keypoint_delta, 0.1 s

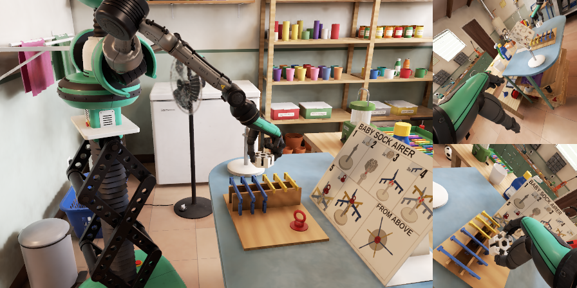R 135 391 938, -1 100 0, 95 1 32, 50, tips 15 13 125, 23 78 126, 6 78 125, -10 41 57, -21 41 52. L -94 280 1710, 19 97 -17, -75 26 61, 96, tips 15 12 123, 21 -106 124, 4 -106 125, -13 -107 122, -28 -104 102. Base. Camera 585, 0 35 94, 100 1 0

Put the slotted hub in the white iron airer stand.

R496470562515500505486499499t502525495i499487498m500488497r499501499l500500500 L500500501500500499500500499
